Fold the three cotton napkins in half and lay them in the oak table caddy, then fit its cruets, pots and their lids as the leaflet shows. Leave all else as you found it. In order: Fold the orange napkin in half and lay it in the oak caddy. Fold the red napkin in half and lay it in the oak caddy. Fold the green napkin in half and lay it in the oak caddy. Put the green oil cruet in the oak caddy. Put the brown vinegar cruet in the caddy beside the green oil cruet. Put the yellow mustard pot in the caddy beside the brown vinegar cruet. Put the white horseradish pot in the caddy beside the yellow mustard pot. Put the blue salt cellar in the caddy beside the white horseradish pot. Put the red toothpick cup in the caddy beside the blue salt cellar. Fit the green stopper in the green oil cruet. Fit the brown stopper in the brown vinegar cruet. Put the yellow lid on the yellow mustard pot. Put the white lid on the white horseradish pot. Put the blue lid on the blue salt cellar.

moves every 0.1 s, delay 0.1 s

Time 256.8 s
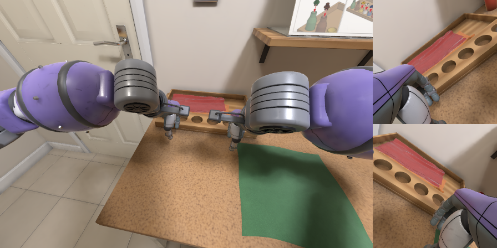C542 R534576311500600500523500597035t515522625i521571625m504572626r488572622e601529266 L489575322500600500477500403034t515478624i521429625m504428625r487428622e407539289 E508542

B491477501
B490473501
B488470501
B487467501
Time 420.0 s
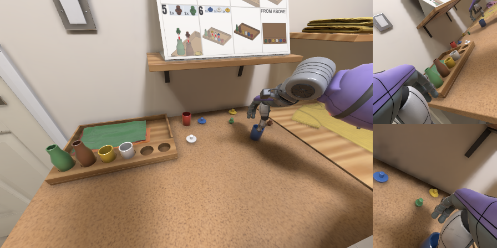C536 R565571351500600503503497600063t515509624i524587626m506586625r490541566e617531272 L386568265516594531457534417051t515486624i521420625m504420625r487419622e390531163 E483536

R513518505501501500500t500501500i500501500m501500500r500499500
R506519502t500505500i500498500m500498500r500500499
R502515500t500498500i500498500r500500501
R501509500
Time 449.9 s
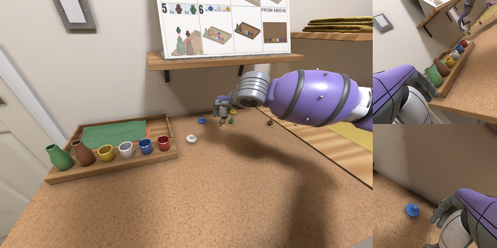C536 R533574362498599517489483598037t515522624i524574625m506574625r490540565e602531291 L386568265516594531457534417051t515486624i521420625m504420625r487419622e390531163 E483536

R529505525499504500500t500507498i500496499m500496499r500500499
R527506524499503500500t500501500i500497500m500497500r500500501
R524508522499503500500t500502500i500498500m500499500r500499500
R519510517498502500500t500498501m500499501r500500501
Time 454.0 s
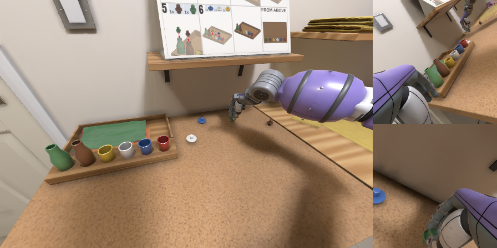C536 R551578373499599511494489599006t515536624i524558626m507555625r490542556e604531289 L386568265516594531457534417051t515486624i521420625m504420625r487419622e390531163 E483536

R491491479500497500500
R490493477500497500500t502511496i498493497r500501499
R490495480500497500500
R492497484499497500500
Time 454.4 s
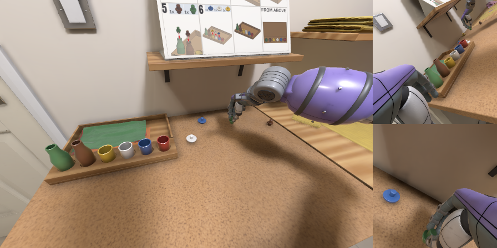C536 R547574364499599511490489599006t516536624i524558625m507555625r490543556e607531285 L386568265516594531457534417051t515486624i521420625m504420625r487419622e390531163 E483536

R494499489499497500500
R496500492
hold
hold
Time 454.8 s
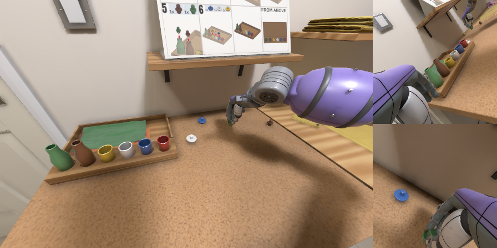C536 R545574360499599510487490599006t516536624i524558625m507555625r490543555e609530284 L386568265516594531457534417051t515486624i521420625m504420625r487419622e390531163 E483536

hold
R497499498
R494498495500499500500
R489495491500498500500
R483492486500497500500
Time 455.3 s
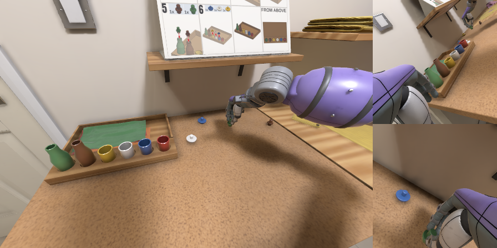C536 R544574359499599510486490599006t516536624i524558625m507555625r490543555e608530284 L386568265516594531457534417051t515486624i521420625m504420625r487419622e390531163 E483536

R477490481500496500500
R472488478500496500500
R469488478500496500500e491491510
R468488478500495500500
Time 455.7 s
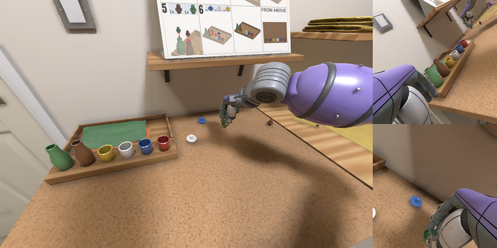C536 R534569351498599510481489598006t516536624i524558625m507555625r490543555e607529286 L386568265516594531457534417051t515486624i521420625m504420625r487419622e390531163 E483536

R467489478500495500500
R467490480500496500500
R466490482500496500500
R465490483499495500500
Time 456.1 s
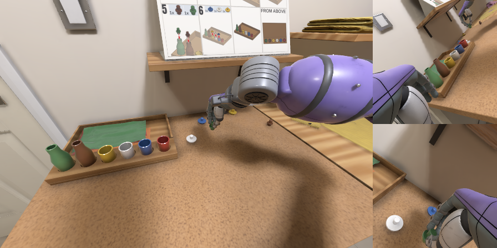C536 R521565342497599511475489596006t516536624i524558625m507555625r490543555e601527292 L386568265516594531457534417051t515486624i521420625m504420625r487419622e390531163 E483536

R465491485499495500500
R464491486500496500500e474489518
R464492486500497500500
R464492486500497500500
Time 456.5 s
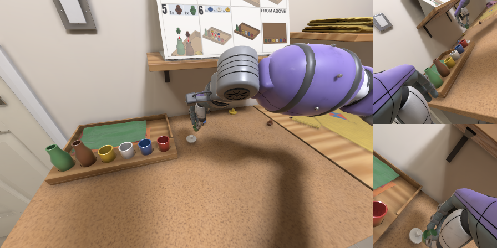C536 R506561335497599510469489594006t516536624i524558625m507555625r490543555e590523299 L386568265516594531457534417051t515486624i521420625m504420625r487419622e390531163 E483536

R463492486500496500500
R462492486500496501500
R463492487500497501500
R462493487500497500500
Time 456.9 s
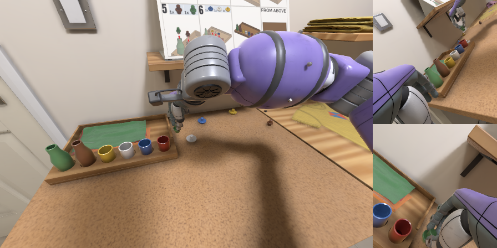C536 R490558329496599510464489593006t516536624i524558625m507555625r490543555e577519306 L386568265516594531457534417051t515486624i521420625m504420625r487419622e390531163 E483536

R462494487500496500500
R462494487500496500500e463491506
R463495488500497500500e463491504
R463496488500497500500e464491502
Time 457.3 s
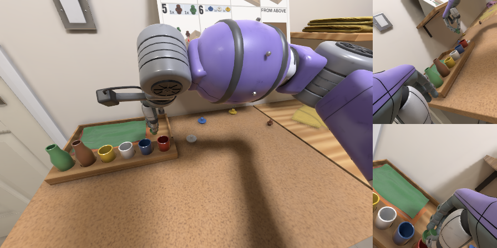C536 R474555323496599510459490591006t516536624i524558625m507555625r490543555e560516309 L386568265516594531457534417051t515486624i521420625m504420625r487419622e390531163 E483536

R462497488500496501500e465495501
R462498488500496501500
R462498489500496500500
R462498491501496500500
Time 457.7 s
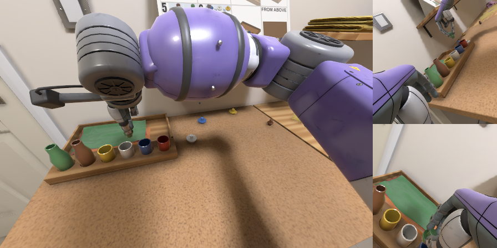C536 R457553317495599509455490589006t516536624i524558625m507555625r490543555e545513310 L386567265516594531457534417051t515486624i521420625m504420625r487419622e390531163 E483536

R461499493501496501500
R460499494500496501500
R460499496500496500500
R459499496500496501500t501511497m499495497
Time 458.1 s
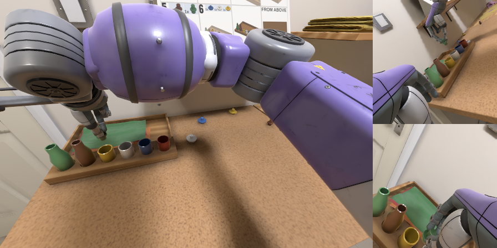C536 R441552314495599509450490586006t516536624i524558625m507555625r490543555e530512307 L386567265516594531457534417051t515486624i521420625m504420625r487419622e390531163 E483536

R460500496500496501500
R460500497501496501500
R461501497501496501500
R462502497500496501500
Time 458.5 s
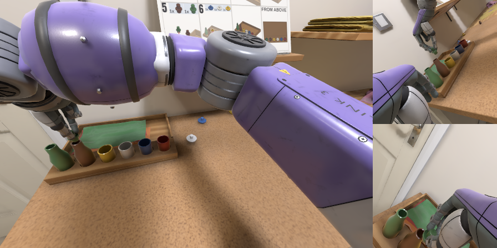C536 R423552312494599509445490583005t516535624i524558625m506554624r490543555e514513302 L386567265515594531457534417051t515486624i521420625m504420625r487419622e390531163 E483536

R467504498500497500500
R475505499501498500500
R484504499
R491503500501499501500t500512497m500497499
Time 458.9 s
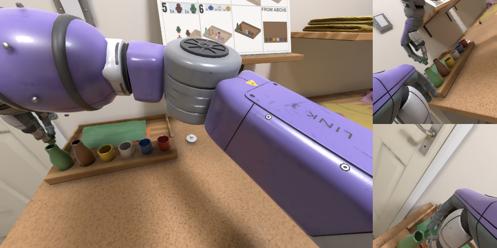C536 R409554311494600508441490580005t516535624i524558625m506554624r490543555e502515294 L386567265516594531457534417051t515486624i521420625m504420625r487419622e390531163 E483536

R495501500
hold
R500500501
hold
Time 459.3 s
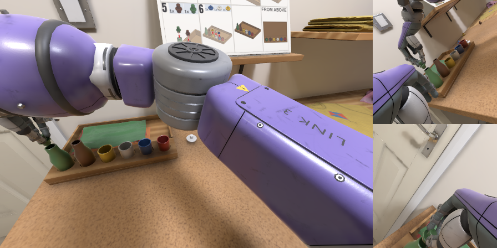C536 R406554310494599509440489580005t515536625i524558625m506555625r490543555e500516293 L386567265516594531457534417051t515486624i521420625m504420625r487419622e390531163 E483536

hold
hold
R500500500499500500500
hold
R500501500498500500500
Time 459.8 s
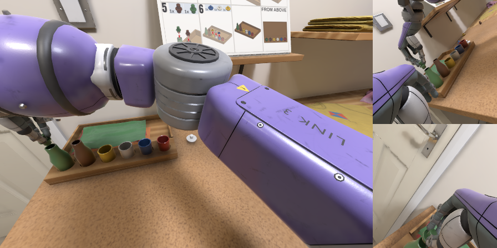C536 R407554311493599509440489580005t515536625i524558625m506555625r490543555e500516293 L386567265516594531457534417051t515486624i521420625m504420625r487419622e390531163 E483536

R501502500
R501502501497500499500
R501503501496500499500
R501503500497500499500
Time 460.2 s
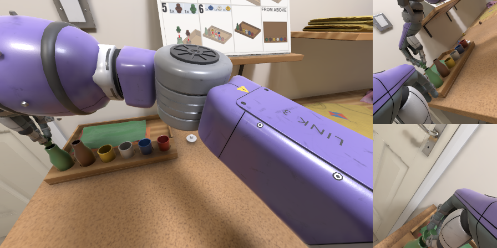C536 R407555311494600506440492580005t515536625i524558625m506555625r490543555e500516293 L386567265516594531457534417051t515486624i521420625m504420625r487419622e390531163 E483536

R501502501498500500500
R501501500498500500500
hold
R500500500
